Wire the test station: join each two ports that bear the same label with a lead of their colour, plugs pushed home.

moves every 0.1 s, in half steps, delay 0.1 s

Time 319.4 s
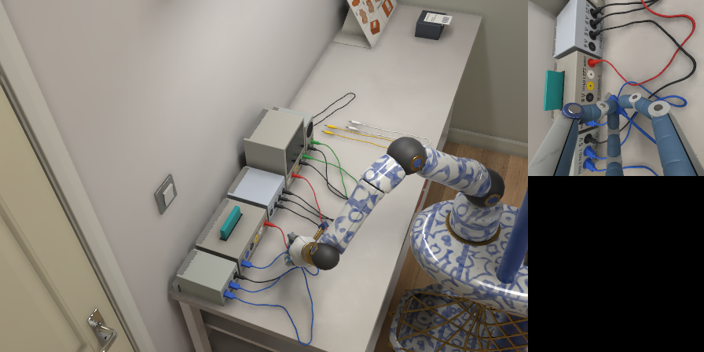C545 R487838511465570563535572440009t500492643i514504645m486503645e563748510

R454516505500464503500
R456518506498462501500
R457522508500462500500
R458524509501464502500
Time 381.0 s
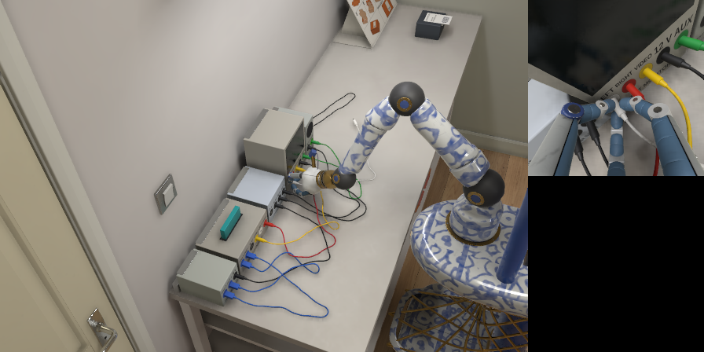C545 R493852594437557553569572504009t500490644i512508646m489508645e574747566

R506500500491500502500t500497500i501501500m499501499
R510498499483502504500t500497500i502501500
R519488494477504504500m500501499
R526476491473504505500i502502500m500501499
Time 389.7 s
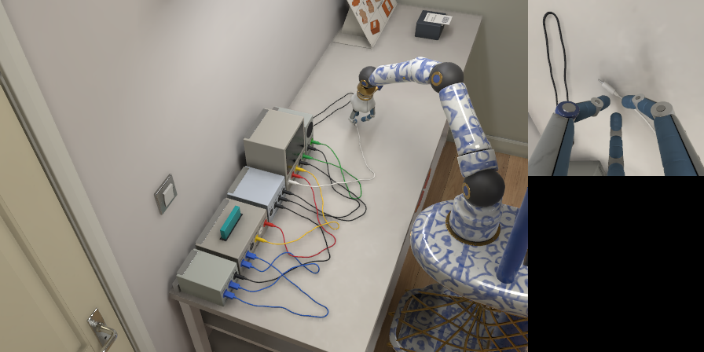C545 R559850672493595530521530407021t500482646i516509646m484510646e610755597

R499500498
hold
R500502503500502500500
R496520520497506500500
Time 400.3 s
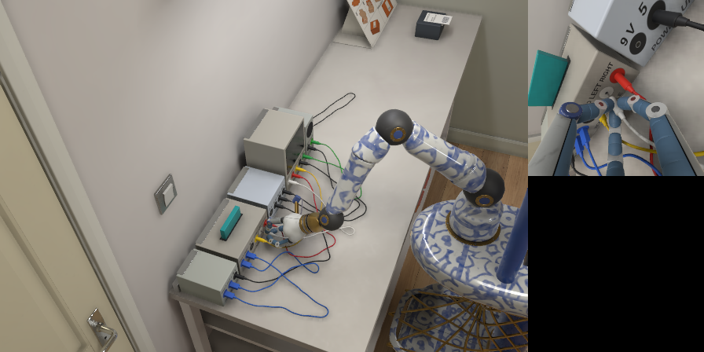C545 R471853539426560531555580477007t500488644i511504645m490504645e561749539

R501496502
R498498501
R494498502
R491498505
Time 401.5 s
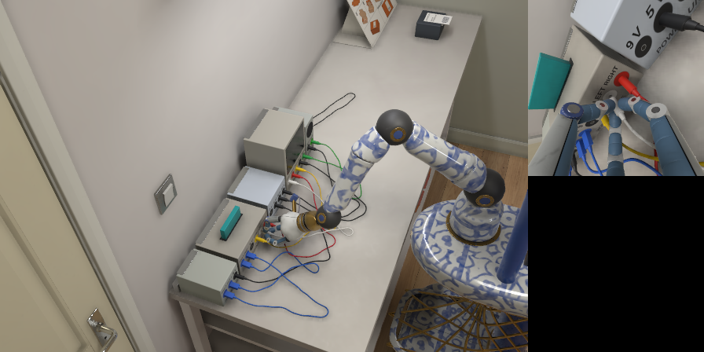C545 R469852540426560531555580477006t500490643i510506645m490505645e561750539

hold
hold
R492500506i474484480m526485480
R500500503t500508496i481488487m519489487
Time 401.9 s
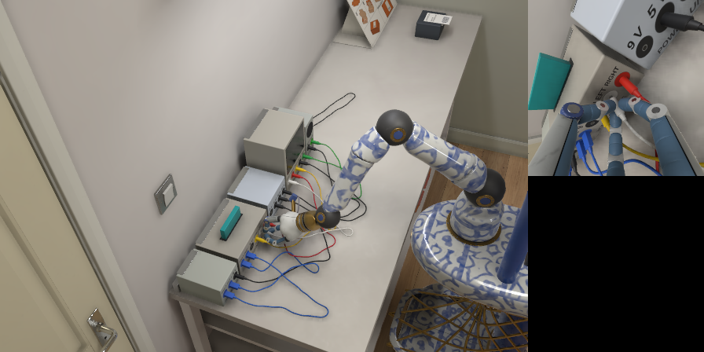C545 R469852540426560530556580477006t500491643i510507645m490505645e561750539

Rt500498501i495497497m505498497
R500500503501500502500t500490503i506503501m494505501
R504502502505502509500t500489503i508504501m493506501
R509504498508504519500t500490503i509505501m493506501
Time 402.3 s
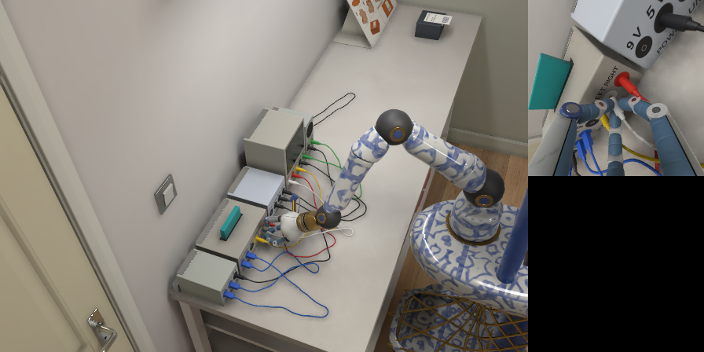C545 R469852540426559531555580477010t500487644i510507645m488505646e561750539

R515506495512504526500t500496501i511505502m493506501
R516508494512502529500t500500501i511505503m493507502
R518508493513502531500t500501500i511506503m493507502
R518510493513502531500i511507504m493506503
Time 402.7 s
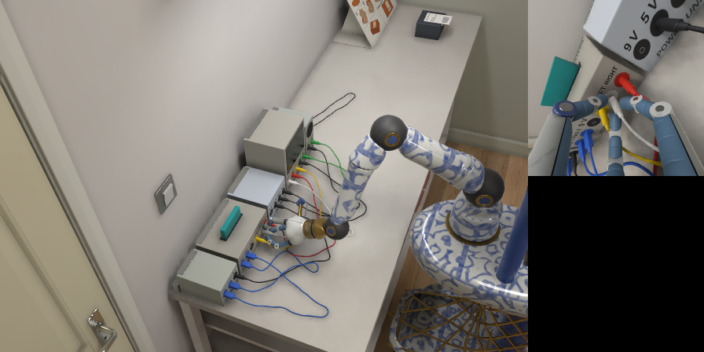C545 R471852540418543537540590483020t500479647i513507644m484508645e557755539

R516508491513504531500i510507503
R515508493512504529500i509506503
R512506495508502519500
Ri505505502m498502501e491518502
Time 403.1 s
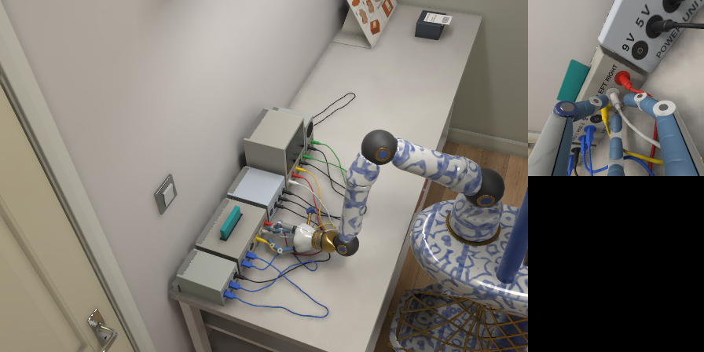C545 R474853538411521542519598491028t500480647i520510647m480512647e551765535

Ri503504501
Ri502504501m499501500
Rm501500500
Rt500503500i498500500m503498500
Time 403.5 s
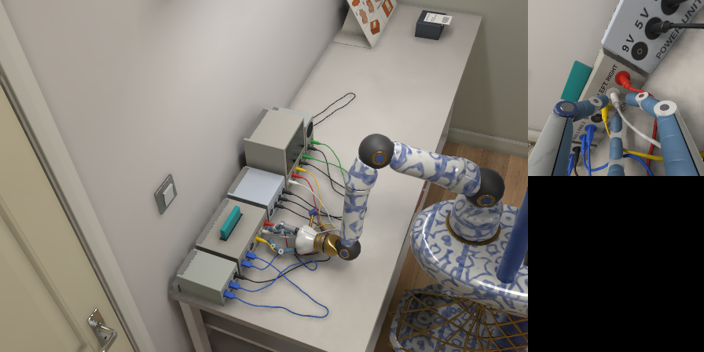C545 R474853538411517542516599493030t500479647i521512648m480512647e550767535

R503504497t500505500i494497499m505496499
R503504497t500505500i494496499m506496499e498508513
Rt500505500i495497499m506497499
R501502502t500505500i495497500m505498500
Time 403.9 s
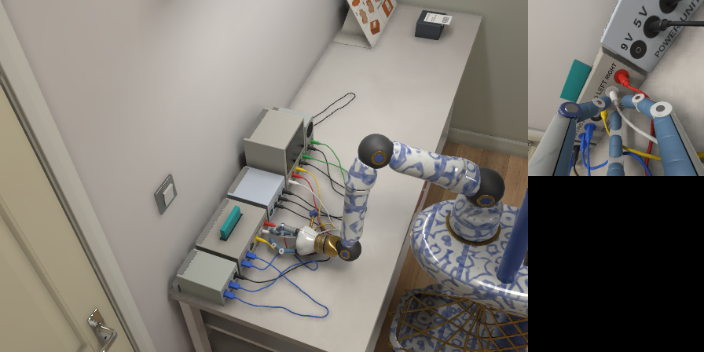C545 R475854538411517542516598493017t500484647i515508647m486508647e550767536

Rt500505500i496498500m504498500
R500498500i496498500m504497500
R499496498t500502499i498499499m502498499
R496494498t500507496i491495495m509495495e502502514
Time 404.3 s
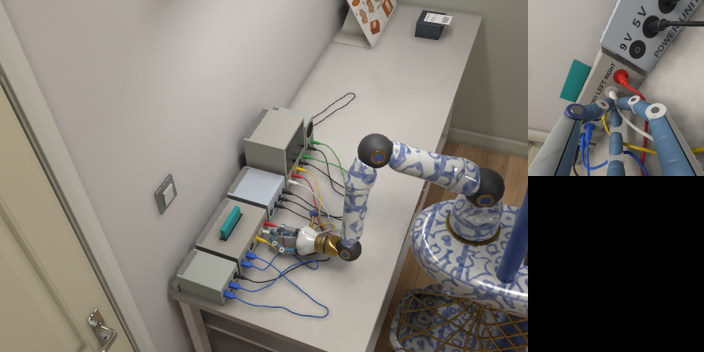C545 R475853538411517542516598493006t500490647i510506647m491506647e549768537

R491494502t500512494i485492491m514492491e501504517
R490498506t500510495i488493493m511494493e501502507
R487498506t500510495i487492492m512493492
R481498508t500511494i485491491m514491491
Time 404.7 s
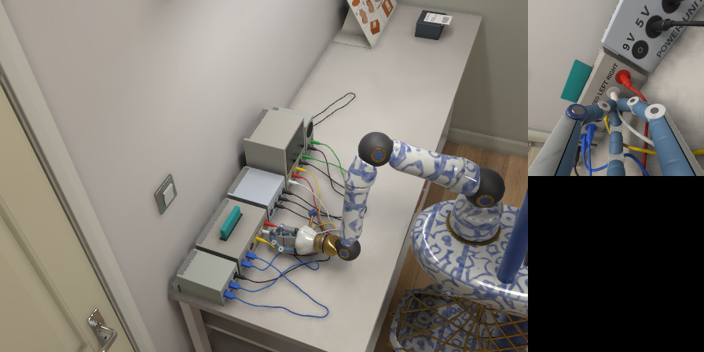C545 R474853538411517542516598493001t500493645i509506645m493504645e550768539

R481498511t500513493i483490489m516490489
R478500514i482489488m517490488
R475502514
R476502512t500513493m517490489
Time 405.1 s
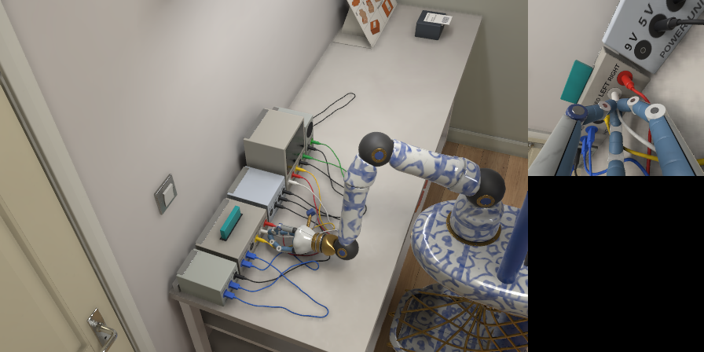C545 R472853538411518542516598493001t500493645i509505645m493504644e550768539

R479498513
hold
R481500511500500503500
hold
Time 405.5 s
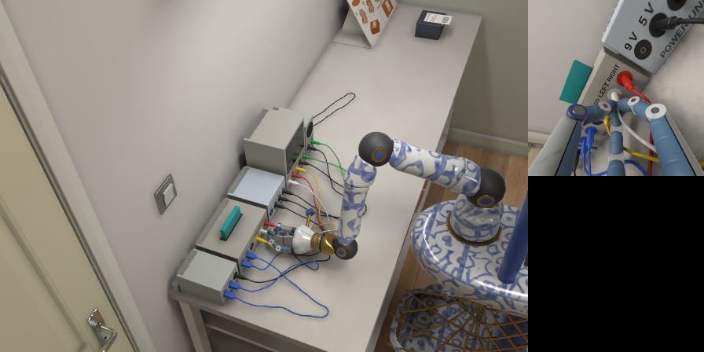C545 R472853538411518542516598493000t500494645i509506645m494504644e550768539

hold
R490500506t500512493i482489489m516490489
R498500501t500506496i488492493m510494493
R500500500500500500500t500495500i499499499m498500499
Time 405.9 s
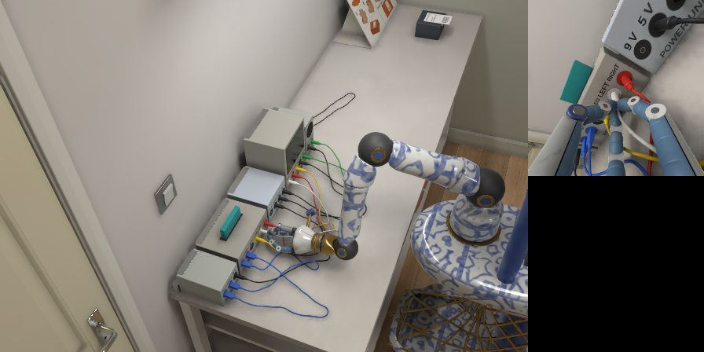C545 R472853538411517542515599493000t500494645i509506645m494504644e550769539

R498500501499500498500t500488502i508504502m490505502
R500498500495500488500t500487502i510505502m489507502
R506496498491500477500i510506502m489507503
R512488495487500472500i508505501m491506502
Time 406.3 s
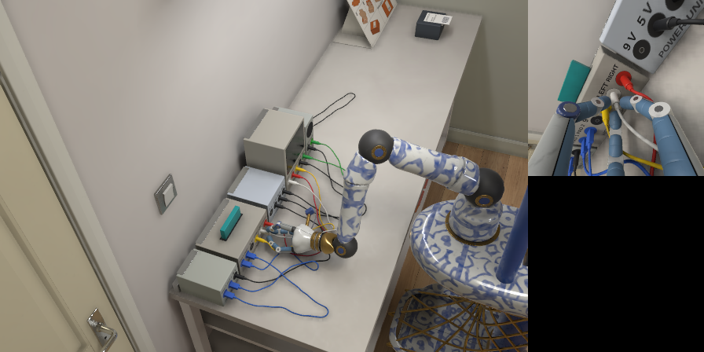C545 R472853538412523542521597490018t500481646i515508646m486508645e550767540

R512478495487500472500t500499500i506504501
R512474495487500472500m495503501
R512472495487500472500
R510472497487500472500i498499500m499500501
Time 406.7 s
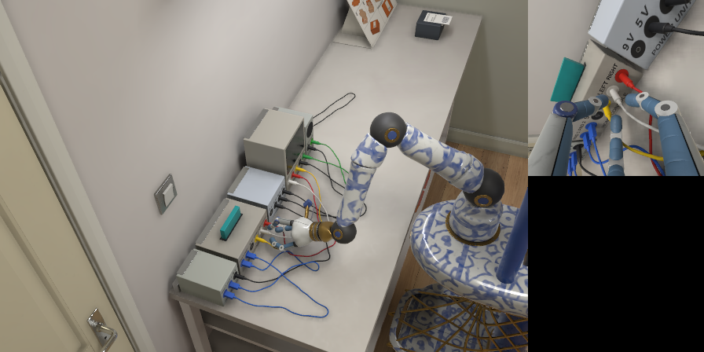C545 R475849537419545538540589481030t500479647i521512647m479513647e558754543

R509470498488500471500i497498500m503498500
R507470496488500471500i497498500
R506472498488500474500t500501500i498499500m504498499
R503484497491498484500
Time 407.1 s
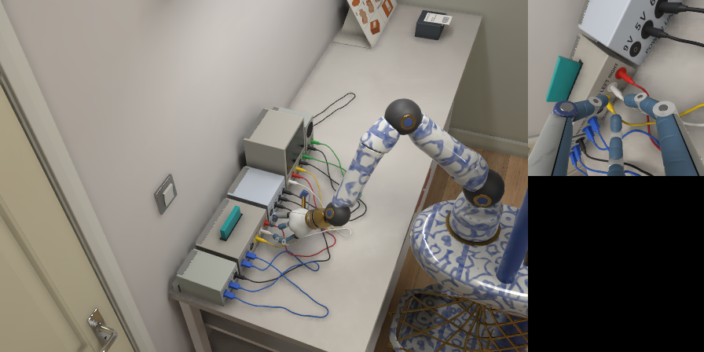C545 R477844536431564533558577473027t500479647i519511647m481511647e567744542

hold
R500500500
hold
R504498502t500503500i497498500m502498500
R518486506500502500500t500505500i495497500m504497500
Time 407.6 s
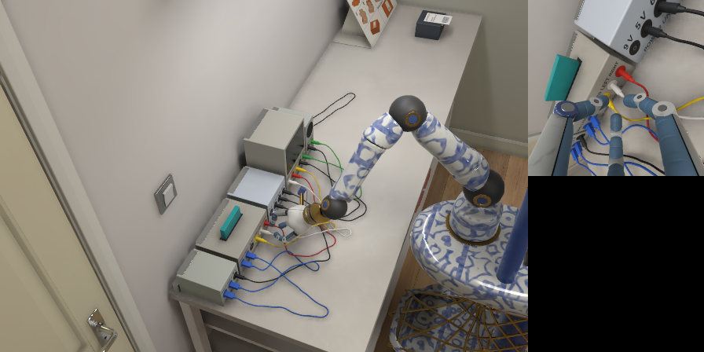C545 R478842536433568531562573471025t500480647i518510647m482510647e570741542

R536472514t500505500m504497500
R551470541499504498500t500505500i495497500m505497500
R557478570499506498500t500505500i495497500m505498500
R558484590499508498500t500505500i495497500m505498500
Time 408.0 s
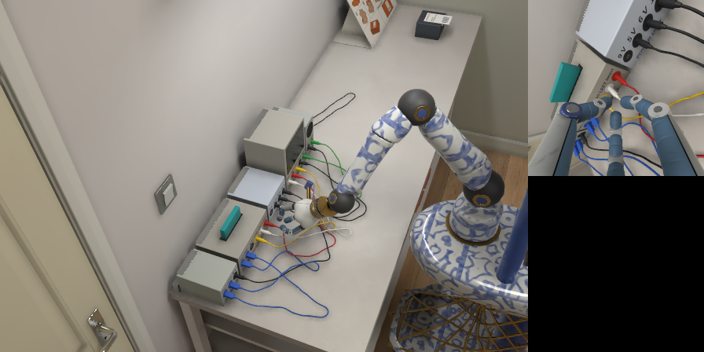C545 R485838540434568532561573470014t500486647i513508647m487508647e576735543

R556490597500508497500t500505500i495497500m505497500
R553494599499508496500t500505500i495497500m505497500
R550494599499510496500t500505500i495497500m505497500
R552496601500510497500t500502499i496498498m503498498
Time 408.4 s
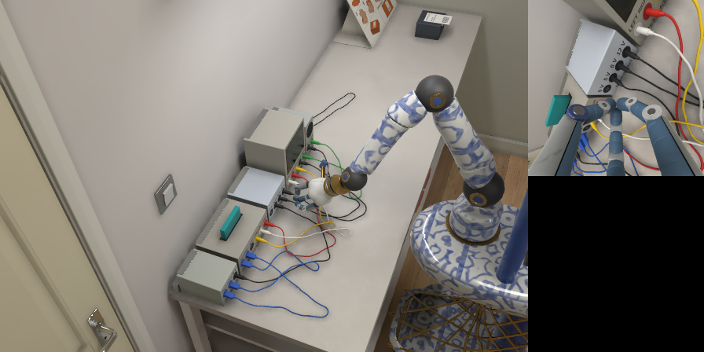C545 R497835560437569535561572466002t500492647i508504647m492505647e588729547

R550498602499508498500t500505497i493496496m506496496
R547498602499508498500t500505497i493496496m507496496
R547498602499508498500t500505498
R547500602499508496500
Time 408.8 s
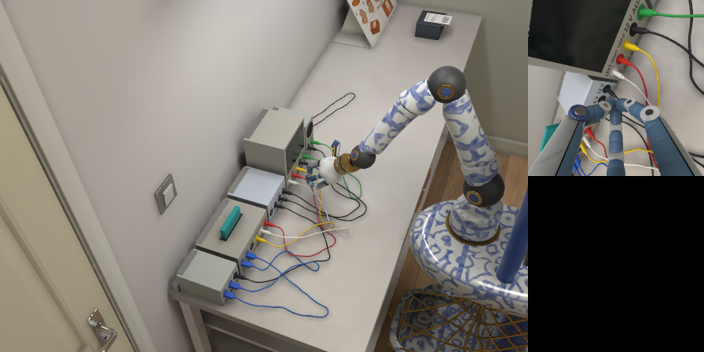C545 R508835582440571538559571461000t500493647i506504647m493504647e596727553

R547500602499508496500
R544498601499508498500
R544500601499510498500
R543502603499510498500
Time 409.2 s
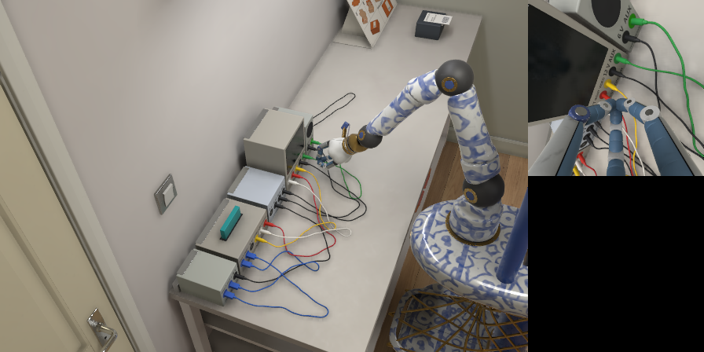C545 R519835604444572540558569457000t500493647i506504648m493504647e603727560

R539504604499508498500
R530506606499508498500
R520512609500508497500
R508518608500508497500
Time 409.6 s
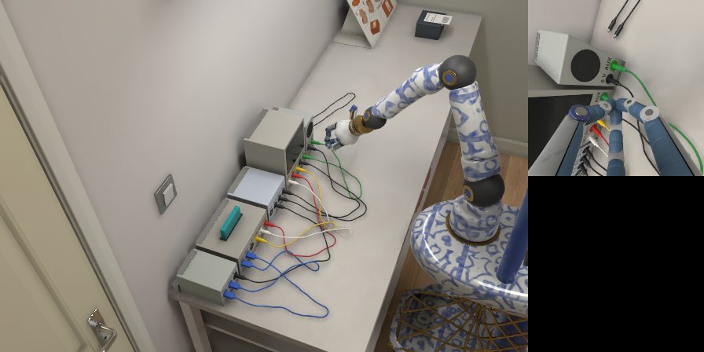C545 R527836627448574543556568452000t500493647i506504648m493504647e607730569

R497522608499508498500
R486526607499508498500
R478530603500510500500m506497497
R472532603500510500500
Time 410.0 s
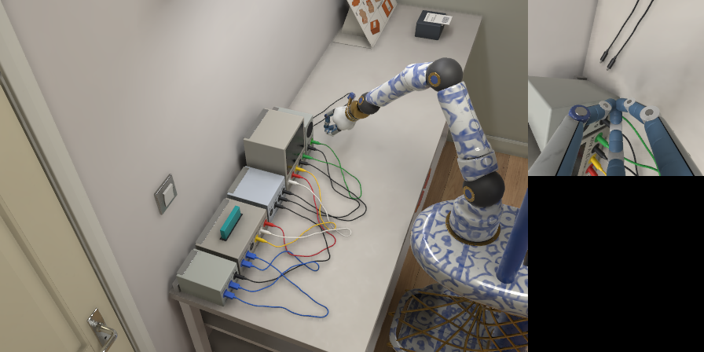C545 R528841651452575544555566448000t500493647i506504648m493504647e600740579

R471532601500508497500
R470532591500508497500t500504498e446576533
R473530576500508500500e459574532
R480526557i494497497
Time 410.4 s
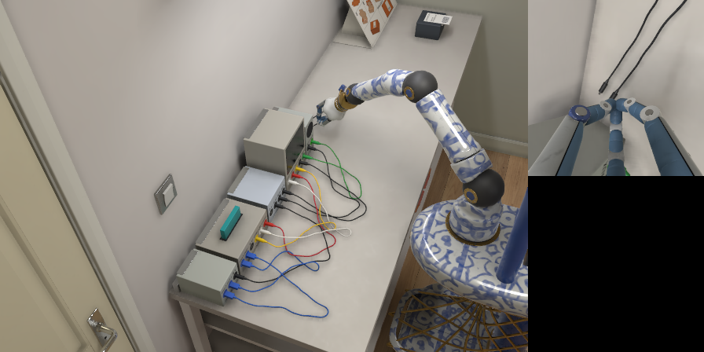C545 R522848673456577546553564444000t500493647i506504648m493504647e587755586

R480522535
R487512516
R495504504
hold
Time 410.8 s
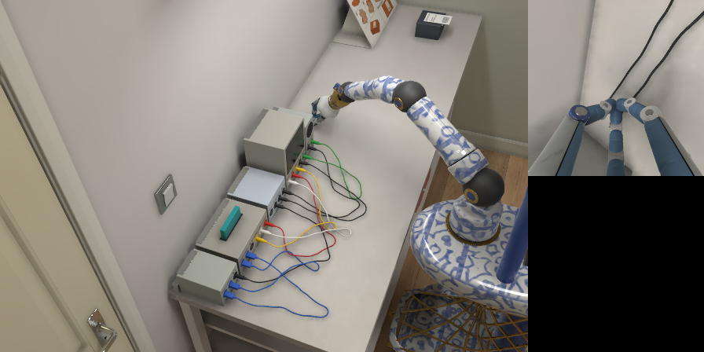C545 R519852682456577547552564443000t500493647i506504648m493504647e583765590

hold
R494516508500502500500
R488530513
R486532512
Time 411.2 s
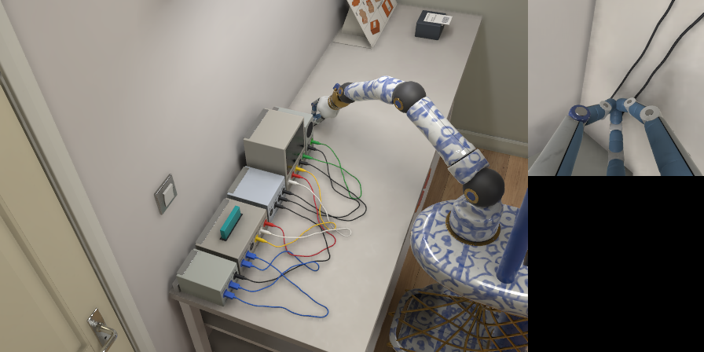C545 R518854682457577547551564443000t500493647i506504648m493504647e582767591

R494526508
R498520504
R501516502
R506508495
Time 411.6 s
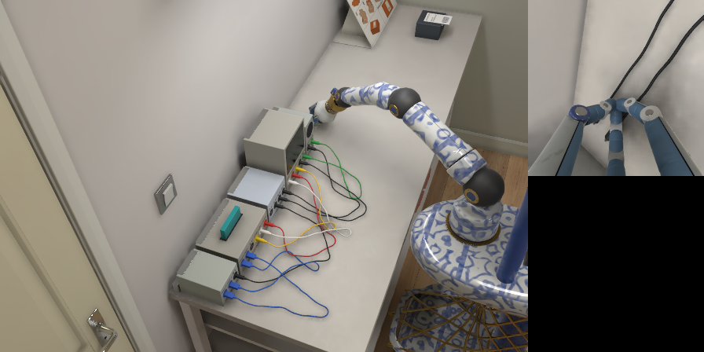C545 R516860684457577547551564443000t500493647i506504648m493504647e580773593

R515502487m505497497
R523502481
R529502475499498498500t500512493i485492490m515492490
R535502473496498495500t500519488i476487482m524487482
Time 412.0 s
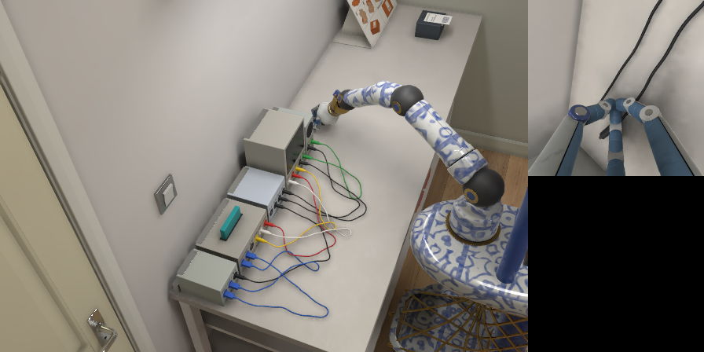C545 R519861682457576548551565443000t500492647i506503647m493503647e583770593

R536500472495496494500t500522485i473485477m527485478
R536500472495496494500t500522486i473485478
R536500472495496494500
R538500470495496494500
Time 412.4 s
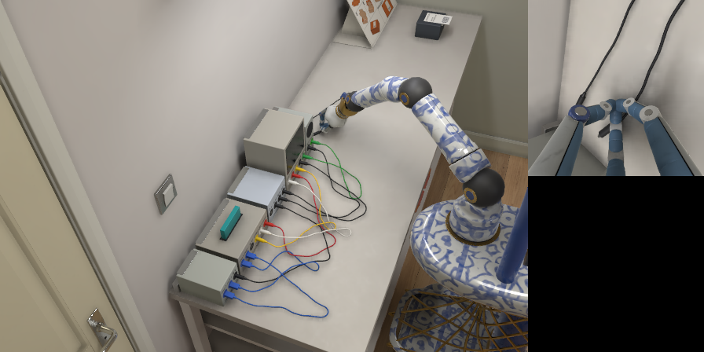C545 R527861676458579545554561443000t500494646i505503647m495503646e588763592

R538500470495496497500
R536500472495494497500
R536500472493494495500m526485479
R536500472495496494500
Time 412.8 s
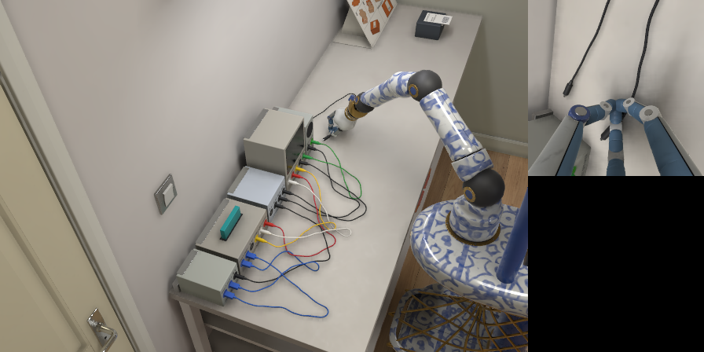C545 R535861669459582541558558443000t500494646i505503647m495503646e594757592

R535500470495496494500
R536500472495496494500
R536500472495496494500
R536500472493496495500
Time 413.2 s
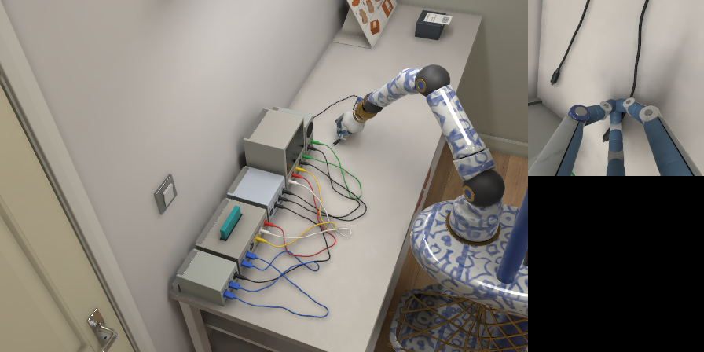C545 R543861663461585537562553443000t500494646i505503647m495503646e598751590

R536500472493496495500
R536500472495496494500
R535500473495496494500
R530502477496496495500
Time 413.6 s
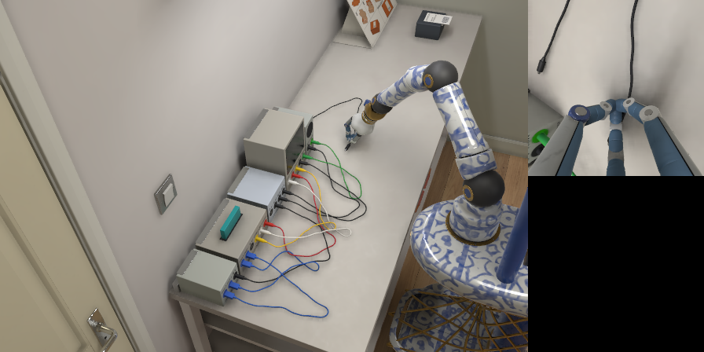C545 R551861656463587532566549442000t500494646i505503647m495503646e603747588

R526502481497496497500
R514500488497498497500
R505500496
hold
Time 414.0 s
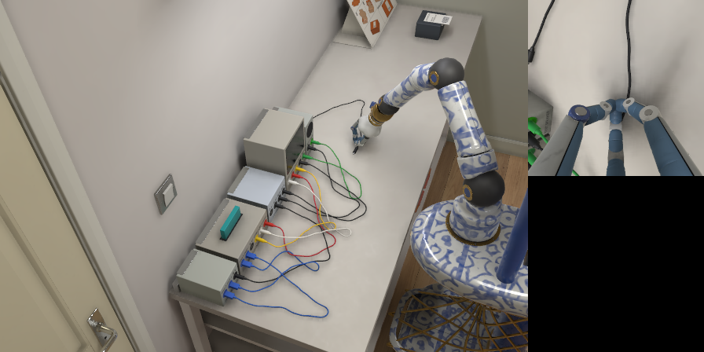C545 R556861652465589530568546443000t500494646i505502647m495503646e605744587

hold
R497484503t500519489i476487481m523487482e503494495
R495468504t500507495i489494491m510494492
R500472500503498497500t500493499i505503498m495503498
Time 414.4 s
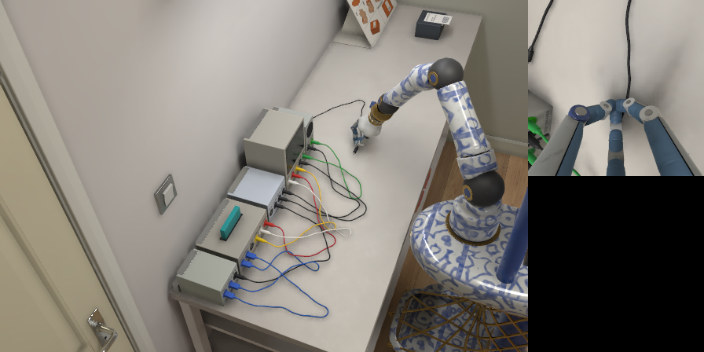C545 R556860652465589529568545443000t500494646i505503647m495503646e605744586

R502488493506494495500t500488500i511506500m490506500
R502494493512486490500m490506501
R502496496518480484500
R500496497520474483500m497502501
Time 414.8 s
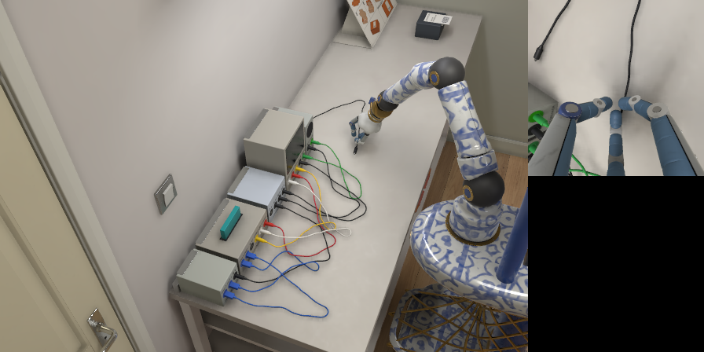C545 R556856651467589532573545449015t500484646i513507646m487507646e604741582

R499496498520472486500i501501500
R503496497518470487500
R503496497516468491500
R502494499513466494500
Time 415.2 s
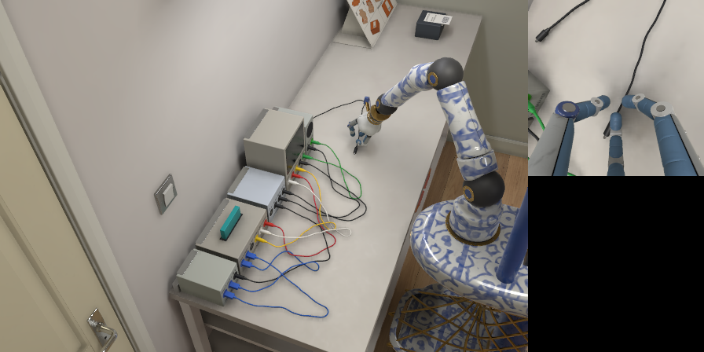C545 R556855651470587538586542472021t500482646i516509646m484509647e603740580

R502494499510466494500
R502496499509464495500
R502496499506462498500
R503496500502462499500
